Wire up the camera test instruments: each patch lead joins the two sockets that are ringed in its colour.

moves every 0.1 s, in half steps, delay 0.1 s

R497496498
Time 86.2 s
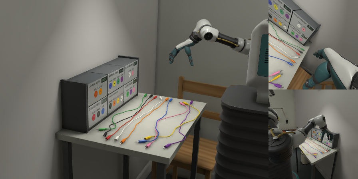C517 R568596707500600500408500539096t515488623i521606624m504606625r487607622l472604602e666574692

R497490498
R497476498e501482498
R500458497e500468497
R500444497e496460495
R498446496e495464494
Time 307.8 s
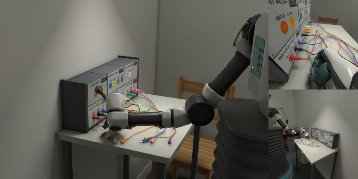C517 R477641589456585529557502582006t518531607i518563608m506543573r490540565l479539558e563600538

R501496498500498500500r500500501l500500501
R502496497500494500500l500500501
R501496496501486498500
R498496493502478497500
R495496494502470497500
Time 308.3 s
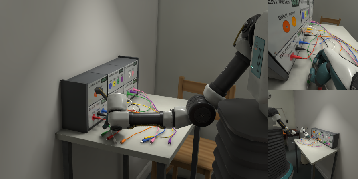C517 R477641588454585524547500588007t518531606i518563608m507543574r490540566l478539559e565601538

R493496492501466496500
R495496491501464496500
R492494491501464498500
R493498489501464498500
R492496491502466497500
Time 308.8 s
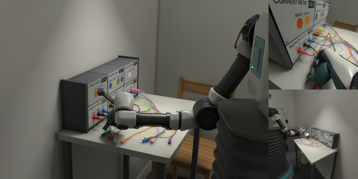C517 R475641586451587512522499598007t518531606i518563608m507543574r490540566l478539559e571604539

R493496492501472496500
R496496495500480497500
R500498497500488500500
hold
R501496498
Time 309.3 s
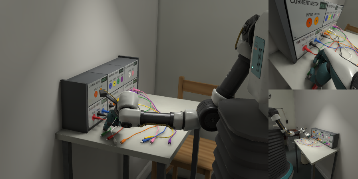C517 R474641585452587504506498600007t518531606i518563608m507543574r490540566l478539559e574606541

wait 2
R502496497500496500500
R505494494501490498500
R508490493501480498500
R509488492501472498500
R510486490503466500500
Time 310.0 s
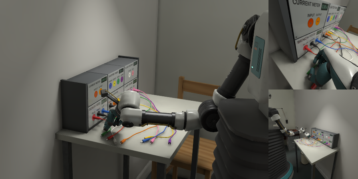C517 R474640584452588501497498600007t518531606i518563608m507543574r490540566l478539559e578607542

R511486486503462500500
R511486486504460498500
R510488487502458497500
R510490487502458497500
R511488489503458500500
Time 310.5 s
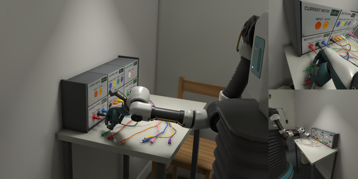C517 R477638581456589487464496593007t518531606i518563608m507543574r490540566l478539559e586609547

R511490489503460500500
R510490487501460498500
R510490487502460497500
R510492487502458497500
R510492487504458498500
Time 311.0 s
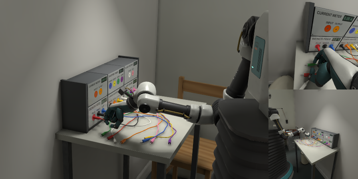C517 R479636578464590475434495575007t518531606i518563608m507543574r490540566l478539559e592609556

R508492486503460500500
R510494487501460498500
R510494487501458498500
R510494487502458497500
R509494485504460498500
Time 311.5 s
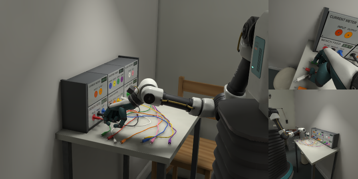C517 R482636575476591466412494547007t518531606i518563608m507543574r490540566l478539559e594606566

R508496486504460498500
R508496486501460498500
R510498487501458498500
R510496487501458498500
R510498487502458497500
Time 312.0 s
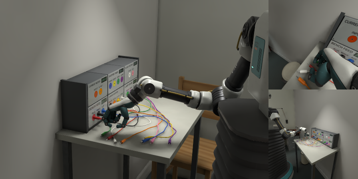C517 R485636571490592462401495513007t518531606i518563608m507543574r490540566l478539559e592602574

R508500486502460497500
R508502486504460498500
R508506486503460500500
R507510488503464500500
R506516489501470498500
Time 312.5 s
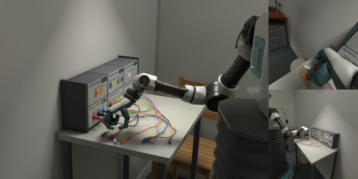C517 R487637569505593464402497478007t518531606i518563608m507543574r490540566l478539559e586599576

R503518492501478498500
R502516494501484498500
R502508497
hold
hold
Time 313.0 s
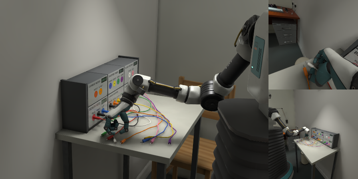C517 R488641568511593466407498464007t518531606i518563608m507543574r490540566l478539559e582598575

R497504498
R492510497
R488518493
R486524492
R491526493
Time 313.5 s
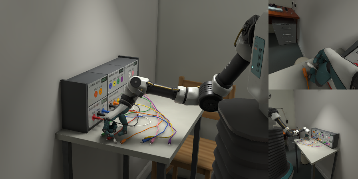C517 R486645567511593466407498464007t518531606i518563608m507543574r490540566l478539559e579599572

R497520498
R501514498
R501508498
R502504497
hold
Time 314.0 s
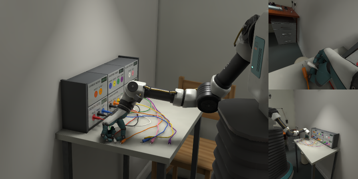C517 R485649567511593466407498464007t518531606i518563608m507543574r490540566l478539559e578599570

Rm500501500
Rt500505500i501495500
hold
Ri501495500
Rt500498500i500499499
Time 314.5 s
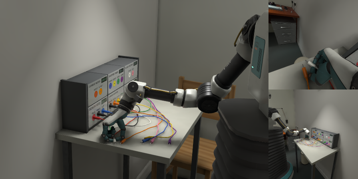C517 R485649567510593466407498464002t518535606i519559608m507544574r490540566l478539559e578599570

Rt500499499i500498498r500500499
Rt500502498i500496497m500500497r500500497l501500498
Rt500505498i500495498
Rm500500497r500500497l501501497
R503500500t501505498i501495499m500500497r500500497
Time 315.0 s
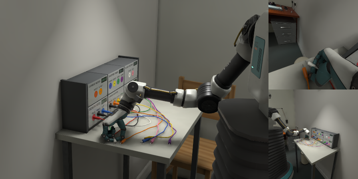C517 R485649566511593466407498464001t518535605i519557607m507544571r490540563l479540557e578599570

Rm500500497r500500497l500500498
Rt500505498i501495498m500500497r500500497l500500498
Rm500500497r500500497l500500498
Rm500500497l500501498
Rm500500497r500501497l500501498
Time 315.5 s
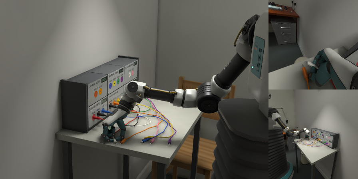C517 R485649567511593466407498465000t518535605i519557607m507544566r491540559l479540554e578599570

Rl500501498
R503496500t501509496i502491495m500501499r499501499
R503492500500502500500t501512494i502488493r499502499
R503480500500506500500m500501499
R503464500500512500500t501508497i499492496l500501499
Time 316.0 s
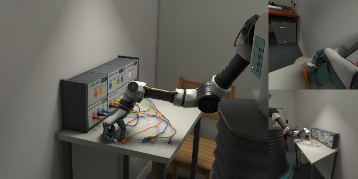C517 R485648567510593466406498466000t517536605i523556607m507545563r490542556l478541552e579599571

R505452509502520501500t502506498i497495498r500501499
R510448523500528503500
R515454542500534503500
R517460559500538503500
R520466569500540503500
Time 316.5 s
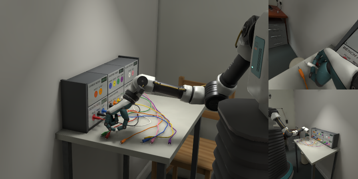C517 R488636577499594465400496493000t517535606i519556608m507545563r490543556l478542551e589598579

R522468573500540503500
R522470576502542504500
R523472578502542504500
R522474576500542503500t502507497i501494497
R522474576500542503500t502506497i501495497
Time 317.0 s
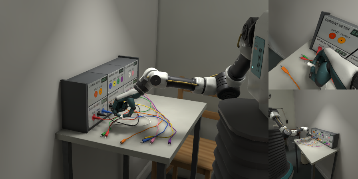C517 R492630594485594468403494525000t517535606i519556608m507545563r490543556l478542551e603590592

R521474574500542503500
R521474574502540504500
R521474574502540504500
R522476576500542503500
R521476574500542503500i501494497
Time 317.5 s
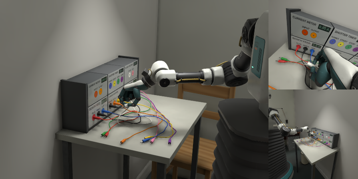C517 R497625614473593476418491557001t518535606i519556608m507545563r490543556l478542551e611579602

R520476576500542503500
R520476576502542504500
R522478576500542503500
R522480576500542503500
R521478574502542504500
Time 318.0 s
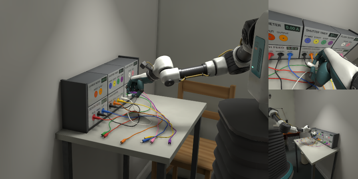C517 R501620634464592488444489582001t518535606i519556608m507545563r490543556l478542551e613568609

R520478576502544504500
R521478574500542503500
R521478577500542503500
R522480576500542503500
R521482574502542504500
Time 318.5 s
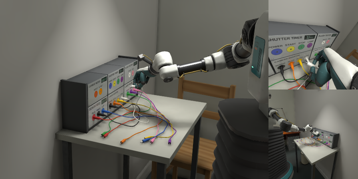C517 R506615654459591502477487596001t518535606i519556608m507545563r490543556l478542551e611565610

R521482574502542504500
R519482573503542502500
R519482573502542501500
R518486572500542503500t501508497i501493496
R513488568502540504500t502509496i502492495
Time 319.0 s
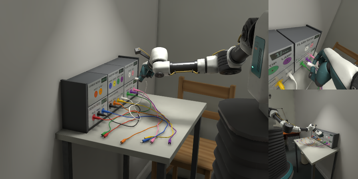C517 R511612674460590517513487598000t518535606i519556608m507545563r490543556l478542551e602573606

R503494555502538504500t502510495i502490494
R494500541502534501500t502512494i502489493
R487506523502526501500t502513493i502488492
R485506509502516501500
R492502501502508501500
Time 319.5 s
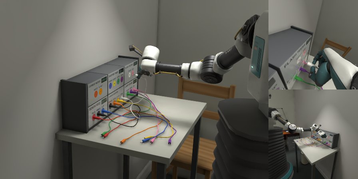C517 R510613684464589527537487592000t518536606i521556608m507545563r490543556l478542551e583578599

Rt502508496i499491495
Rt502505498i498494497
R502496497
hold
hold
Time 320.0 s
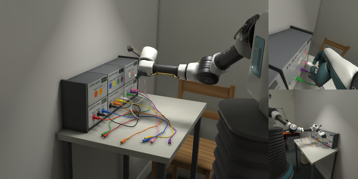C517 R509613684464589528538487591000t519535606i518556608m507545563r490543556l478542551e582578598

hold
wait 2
R496496499501496498500
R492496501501490498500
R488496503500488497500
R488496503500490500500
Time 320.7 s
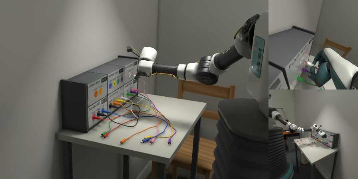C517 R508613685464589526533486593000t519535606i518556608m507545563r490543556l478542551e581578598

R486496502500494500500
R489498501
R493494499
R497494498
R498490499t501506497
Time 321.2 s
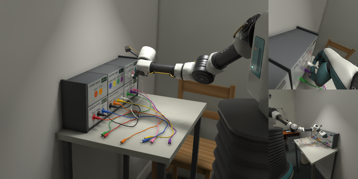C517 R505613686464590525531486594000t518535606i518556608m507545563r490543556l478542551e577577597

R500488497t501508496i502492495
R500488497t501509495i502491494
R500490497t502510495i502489494
Rt502512494i502488492
Rt502513493i503487491
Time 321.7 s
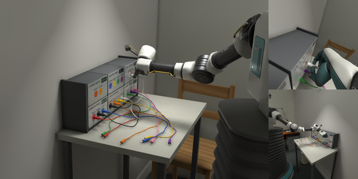C517 R505612686464590525531486594000t518536606i519557608m507545563r490543556l478542551e577577597

hold
hold
hold
hold
hold
R496494495
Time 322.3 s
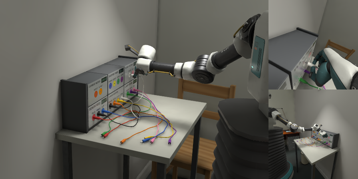C517 R505612686464590525531486594000t517536606i518557608m507545563r490543556l478542551e577577597

R494494495t503514492i503485490
R491494495t503515492
R488494496
R488494496
hold
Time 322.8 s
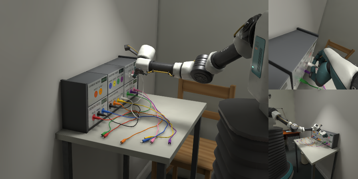C517 R504611686464590525531486594000t517536606i519557609m507545563r490543556l478542551e575576596

hold
hold
hold
R498494493t501507497i501491495
R501494493t499500500i500499500
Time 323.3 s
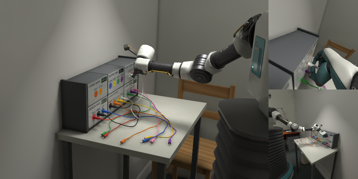C517 R504611686464590525531486594000t518536606i519557609m507545563r490543556l478542551e575576596

R505496494t500498500i500502500
R512498494t500496500i500504500
R525502494
R535502491t500504501i500498499m500498512r500497510l501497509
R532500492t500504501i500498499
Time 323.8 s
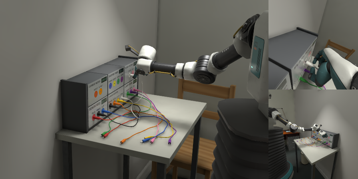C517 R507612685463590526531486594004t517533606i518560609m507544566r490542558l478541553e582578598

R522498494t500504500
Rt500502499
Rr500500501
Rt500502500
R500496497t500502500
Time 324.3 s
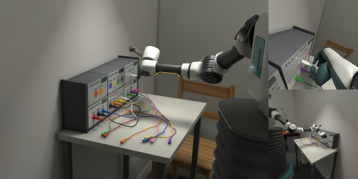C517 R510612684463589525531486594000t518537606i518559608m507543575r490540566l479539560e586578600

R497496498t500503500
R495494496t500504500
R491492498
R487492500t501504500
R485494503t501504500
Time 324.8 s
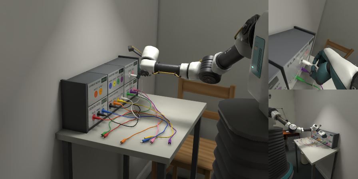C517 R508612685463589525531486594000t517541607i518559608m507543575r490540566l479539560e583578599

R486496502t501499499
R486496502t502503497i501495498m500500499r500500499l500500499
R486494502t502504497m500500497r500500498l500500498
Rr500500497l500500497
Ri501495498m500500497r500500497
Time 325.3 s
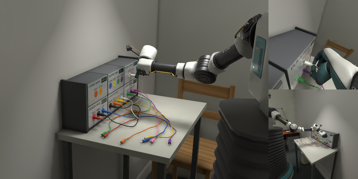C517 R507612685464590525531486594000t517541606i518558608m507543572r490540564l479539558e579577597

Rt502506497m500500497l500501498
Rt502507497i501494497m500500497r500501498l500501498
hold
R484494498t502508496i501493497m500501498r500501498l501500498
R482494497
R481496495t502509495i501492496m500501498r500501498l500500498
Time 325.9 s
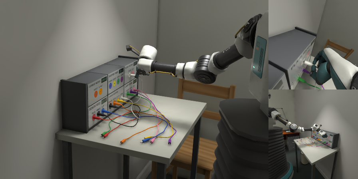C517 R507612685464590526532486594000t516541606i518558607m507544568r490541560l479540554e578577597

R481498495
Rt503510494i502491495m500500498r500501498l500501499
R481496495
R481492495t503511494i502489495m500500498r500501498l500501499
R482490497
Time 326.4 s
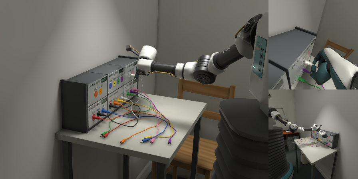C517 R507612685464590526532486594000t517541606i518558607m507545565r490543558l478541552e578577597

hold
R484494498
hold
Rt503512493m500500499r499500499l500500499
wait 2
R481496495
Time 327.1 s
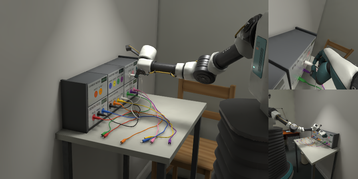C517 R506612685464590526532486594000t517542606i518558608m507545563r489543556l478542551e578577597

R479496494
R479498494
R479498494
R479496494
R479494491
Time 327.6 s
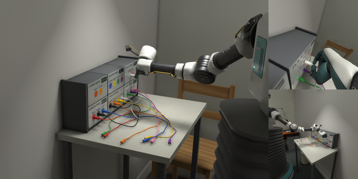C517 R506612685464590526532486594000t517542606i518558608m507545563r489543556l478542551e577577596

R479492494
R481490495
R481492498
R490498497
R490498497
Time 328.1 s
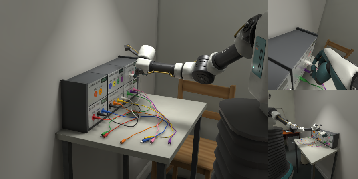C517 R505611684464590526532486594000t517542606i518559608m507545563r489543556l478542551e577577596

hold
hold
R498500503t502509494i502489494
R505502506t501502497i501495496m500499504r500500503l501500501
R508502506t500493501i500501499m500500506r501497506l501499504
R509500502t500491502i499504500m500498508r501498505l501498505
